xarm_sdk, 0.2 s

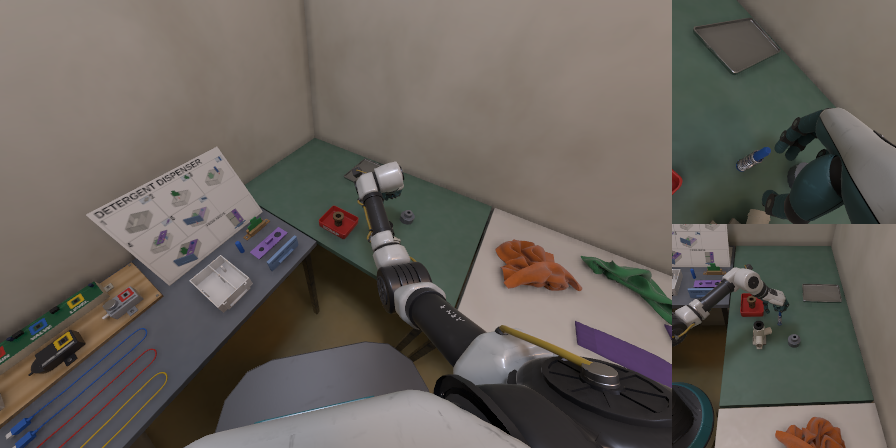R 637 -296 123, -1 0 -100, 84 -55 -1, 41, tips 15 19 124, 24 75 125, 7 75 125, -10 40 66, -21 39 60. Base. Camera 71 -17 719, 63 -11 -77, -17 -98 0
arm.set_servo_cartesian([636.9, -295.7, 123.2, -179.6, 0.0, 56.7])
arm.set_gripper_position(365)
arm.move_thumb(15.0, 18.7, 124.4)
arm.move_index(23.8, 74.8, 125.2)
arm.move_middle(6.5, 74.9, 125.3)
arm.move_ring(-9.6, 40.0, 65.9)
arm.move_little(-21.2, 39.2, 59.8)
base.move(0.0, 0.0, 0.0)

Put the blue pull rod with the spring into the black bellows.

arm.set_servo_cartesian([661.9, -298.2, 118.6, -179.9, -0.1, 56.7])
arm.set_gripper_position(275)
arm.move_thumb(15.0, 24.3, 124.4)
arm.move_index(23.7, 70.0, 125.2)
arm.move_middle(6.5, 70.5, 125.3)
arm.move_ring(-9.7, 40.2, 65.1)
arm.move_little(-21.0, 39.3, 59.1)
base.move(-0.1, 0.0, 0.0)
